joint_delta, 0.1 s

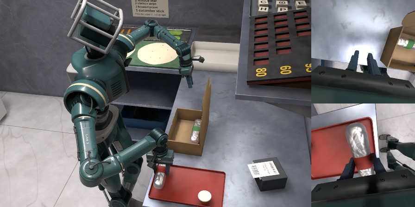R joints 49 63 -62 120 -110 90 -40, 372 -272 959, 1 0 -100, -100 -4 -1, 44. L joints 73 75 -79 122 79 -76 47, 409 304 1026, 20 -9 -98, 0 -100 9, 24. Torso joints 491. Base. Camera 651 -1216 2128, -22 75 -62, 97 24 -6

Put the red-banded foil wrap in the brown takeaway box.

R552444516492529569538495 B500500500
